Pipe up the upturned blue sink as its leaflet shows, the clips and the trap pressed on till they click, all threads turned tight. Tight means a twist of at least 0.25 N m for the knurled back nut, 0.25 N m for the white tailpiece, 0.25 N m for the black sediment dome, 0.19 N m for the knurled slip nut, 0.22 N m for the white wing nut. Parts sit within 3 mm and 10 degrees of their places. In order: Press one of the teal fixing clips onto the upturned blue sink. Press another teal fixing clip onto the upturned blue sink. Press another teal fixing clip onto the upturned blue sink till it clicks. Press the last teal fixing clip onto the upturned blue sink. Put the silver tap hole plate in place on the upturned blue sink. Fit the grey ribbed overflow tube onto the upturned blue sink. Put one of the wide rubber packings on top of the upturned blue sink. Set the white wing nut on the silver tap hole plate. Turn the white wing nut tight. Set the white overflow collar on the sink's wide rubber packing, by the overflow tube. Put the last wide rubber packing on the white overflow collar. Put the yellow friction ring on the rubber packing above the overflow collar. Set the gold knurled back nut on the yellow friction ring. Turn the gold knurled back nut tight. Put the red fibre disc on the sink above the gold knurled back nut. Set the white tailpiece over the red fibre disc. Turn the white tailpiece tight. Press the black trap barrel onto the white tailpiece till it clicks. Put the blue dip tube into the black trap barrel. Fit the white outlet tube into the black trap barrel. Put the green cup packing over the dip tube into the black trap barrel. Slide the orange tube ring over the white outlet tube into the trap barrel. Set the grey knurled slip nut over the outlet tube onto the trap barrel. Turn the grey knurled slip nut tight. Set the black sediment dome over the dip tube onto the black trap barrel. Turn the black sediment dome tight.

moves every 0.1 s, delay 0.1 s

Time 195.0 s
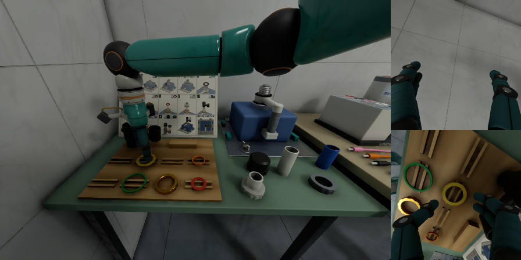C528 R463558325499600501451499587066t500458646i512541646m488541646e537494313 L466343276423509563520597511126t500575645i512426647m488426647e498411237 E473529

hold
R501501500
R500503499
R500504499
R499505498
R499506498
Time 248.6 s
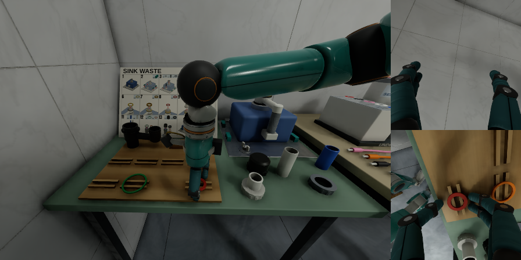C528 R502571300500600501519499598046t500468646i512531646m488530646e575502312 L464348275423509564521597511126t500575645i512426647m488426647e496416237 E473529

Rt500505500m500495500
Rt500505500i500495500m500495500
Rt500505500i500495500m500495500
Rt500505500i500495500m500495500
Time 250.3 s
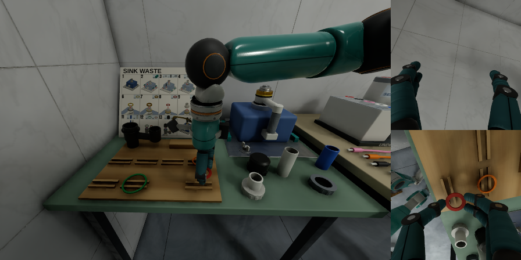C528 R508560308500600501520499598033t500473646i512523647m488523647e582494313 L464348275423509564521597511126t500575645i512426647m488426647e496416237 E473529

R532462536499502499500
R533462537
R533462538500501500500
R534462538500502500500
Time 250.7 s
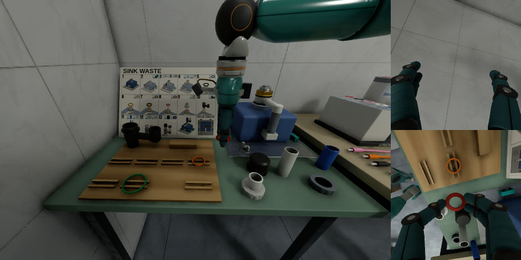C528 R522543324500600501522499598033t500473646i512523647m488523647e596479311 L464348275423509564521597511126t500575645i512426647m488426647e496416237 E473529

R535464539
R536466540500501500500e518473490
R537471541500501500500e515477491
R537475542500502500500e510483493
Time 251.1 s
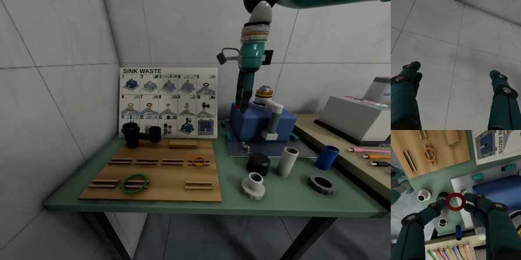C528 R538528342500600501524499597033t500473646i512523647m488523647e604468307 L464348275423509564520597511126t500575645i512426647m488426647e496416237 E473529

R539478543
R540478544501501499500
R540482544500502499500
R538482543
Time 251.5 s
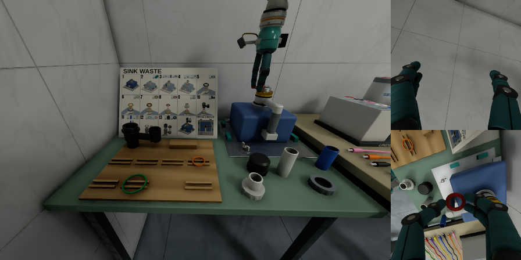C528 R555519361500600500527500596033t500473646i512523647m488523647e605465306 L464348275423509564521597511126t500575645i512426647m488426647e496416237 E473529

R532489536
R524497527501501500500
R514504516
R507506508
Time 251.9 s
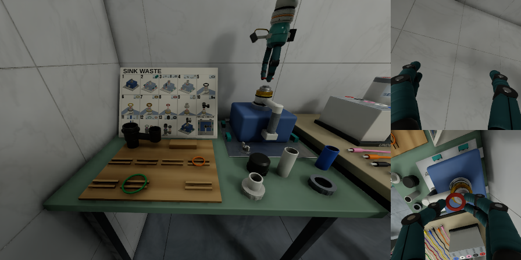C528 R566517373499600500528500596033t500473646i512523647m488523647e602465308 L464348275423509564521597511126t500575645i512426647m488426647e496416237 E473529

R503505503
hold
hold
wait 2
R499502501
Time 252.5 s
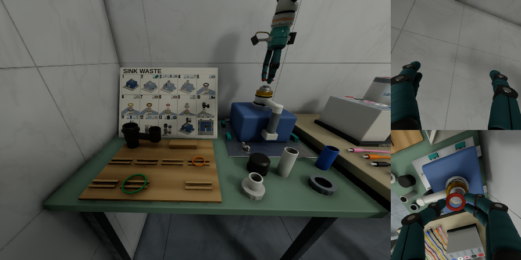C528 R566518374500600501528499596033t500473646i512523647m488523647e602466308 L464348275423509564521597511126t500575645i512426647m488426647e496416237 E473529

R499504501
R499505502
R500505502
R500505502
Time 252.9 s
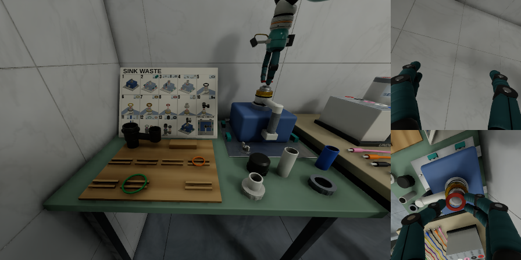C528 R566520375500600501528499596033t500473646i512523647m488523647e602467308 L464348275423509564521597511126t500575645i512426647m488426647e496416237 E473529

R500506502
R500506501
R500505500
R500504500
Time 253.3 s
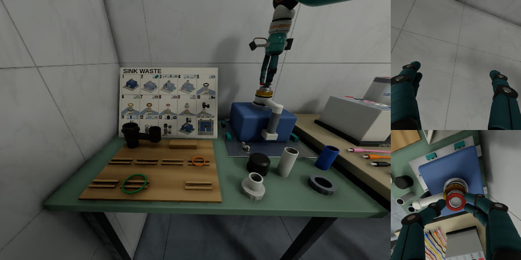C528 R566523375500600501528499596033t500473646i512523647m488523647e601468308 L464348275423509564521597511126t500575645i512426647m488426647e496416237 E473529

R500505500
R500505500
R499505500
R499505500
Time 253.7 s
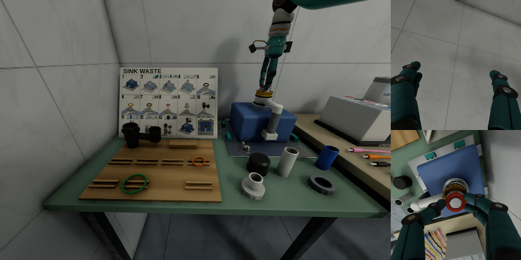C528 R566524375500600501528499596033t500473646i512523646m488523647e601468308 L464348275423509564521597511126t500575645i512426647m488426647e496416237 E473529

R500499500
R500498500
hold
hold
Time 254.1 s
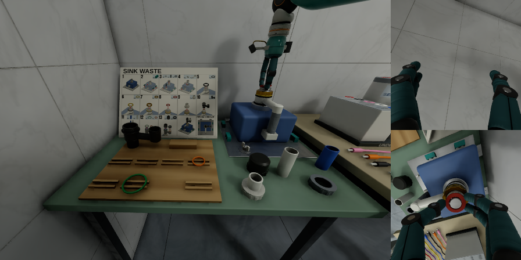C528 R566524375500600501528499596033t500473646i512523646m488523647e601468308 L464348275423509564521597511126t500575645i512426647m488426647e496416237 E473529

R500500500
hold
Rt500504499i500497499m500498499
Rt500501500i500499500m500499500
Rt500499500i500501500m500501500
Rt500498500i500502500m500502500
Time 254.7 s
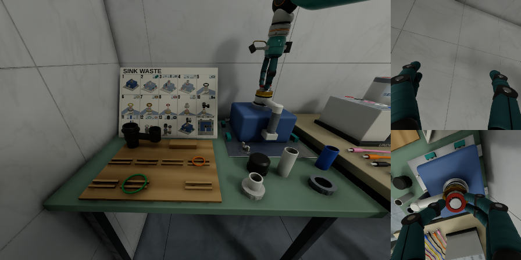C528 R566524375500600501528499596034t500472646i512523647m488523647e601468308 L464348275423509564521597511126t500575645i512426647m488426647e496416237 E473529

Rt500497500i500504500m500504500
Rt500496500i500505500m500505500
Rt500496500i500507500m500507500
hold
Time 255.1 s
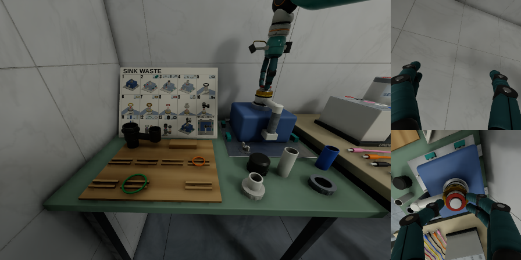C528 R566524375500600501528499596043t500468646i512529647m488529647e601468308 L464348275423509564521597511126t500575645i512426647m488426647e496416237 E473529

hold
hold
R499499500
R499495498500499500500
R498490494500498500500t500496500i500504500m500504500
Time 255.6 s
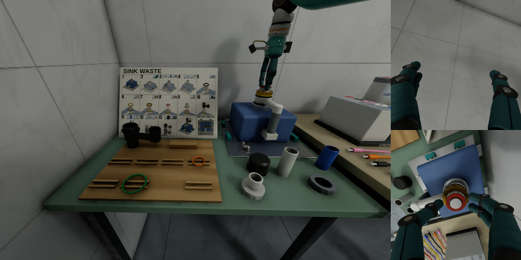C528 R566524375500600501528499596048t500467646i512532647m488532647e601468308 L464348275423509564521597511126t500575645i512426647m488426647e496416237 E473529

R494484486500495500500t500490500i500510500m500510500
R490481476500491500500
R485481465500487500500
R482485456499485500500
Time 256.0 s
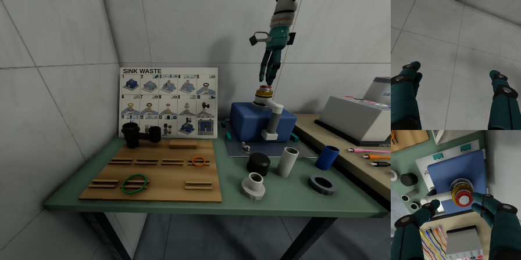C528 R563517367500600501518499598065t500458646i512540647m488540647e607463304 L464348275423509564521597511126t500575645i512426647m488426647e496416237 E473529

R481495453499483499500
R481507454499482500500
R482521456499482500500
R482531457499482500500
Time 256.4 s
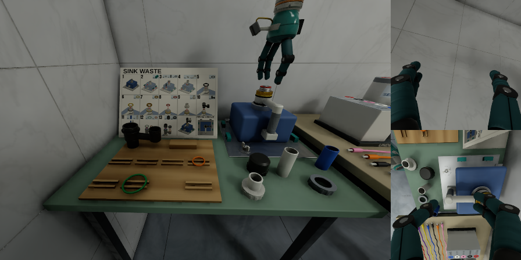C528 R554517347500600501492499600067t500457646i512541647m488542647e613460299 L464348275423509564521597511126t500575645i512426647m488426647e496416237 E473529

R483536458499482500500
R483537458499482500500
R483537458499482500500
R483537459499482500500e497515504
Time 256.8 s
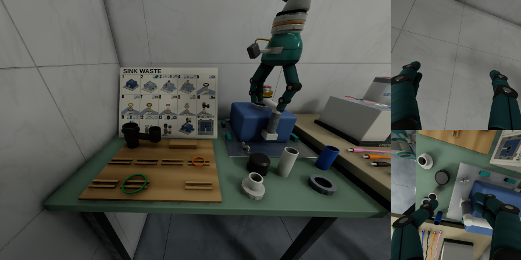C528 R547532328501600501465500594067t500457646i512541647m488542647e615464298 L464348275423509564521597511126t500575645i512426647m488426647e496416237 E473529

R483538459499482500500e493518507
R482537460499482501500
R484534462499483501500
R487527468500486500500
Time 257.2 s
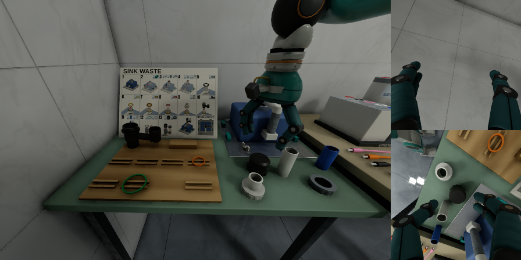C528 R539548310500600500441500581067t500457646i512541647m488542647e611474301 L464348275423509564521597511126t500575645i512426647m488426647e496416237 E473529

R491520477500490500500
R494513486500494500500
R497506493
R499502498
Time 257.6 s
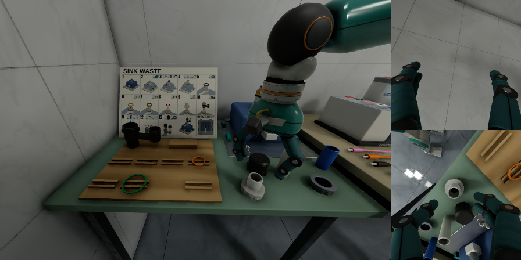C528 R536556301500600500431500572067t500457646i512541647m488542647e609480303 L464348275423509564521597511126t500575645i512426647m488426647e496416237 E473529

hold
hold
hold
R500505499
R500511498
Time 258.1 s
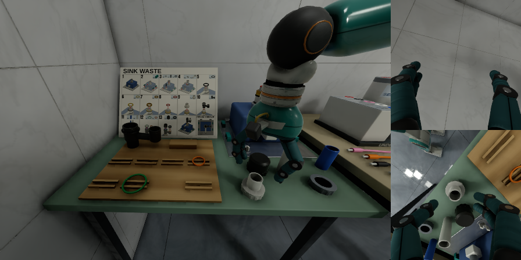C528 R536556301500600500431500572067t500457646i512541647m488542647e609481303 L464348275423509564521597511126t500575645i512426647m488426647e496416237 E473529

R501520498
R501527498
R500530498
R500527499
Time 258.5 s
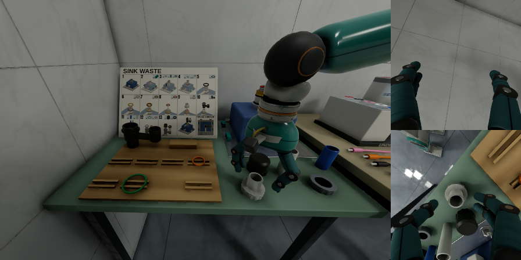C528 R536566300501600500431500572067t500457646i512541647m488542647e608488302 L464348275423509564521597511126t500575645i512426647m488426647e496416237 E473529

R500518500
R500509500
R500504500
hold
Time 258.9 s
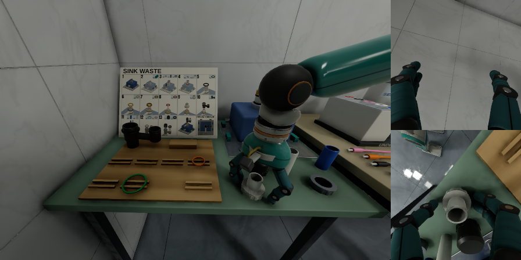C528 R536573300500600500431500572067t500457646i512541647m488542647e607491301 L464348275423509564521597511126t500575645i512426647m488426647e496416237 E473529

hold
Rt500504500i500496500m500496500
Rt500505500i500495500m500495500
Ri500495500m500495500
Rt500505500i500495500m500495500
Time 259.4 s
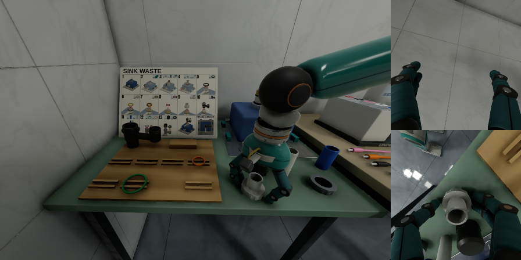C528 R536573300500600500431500572058t500462646i512537647m488537647e607491301 L464348275423509564521597511126t500575645i512426647m488426647e496416237 E473529

Rt500505500i500495500m500495500
Rt500505500i500495500m500495500
Rt500505500i500495500m500495500
Rt500502500i500495500m500495500
Rt500503499i500498500m500498500
Rt500509498i500495499m500495499
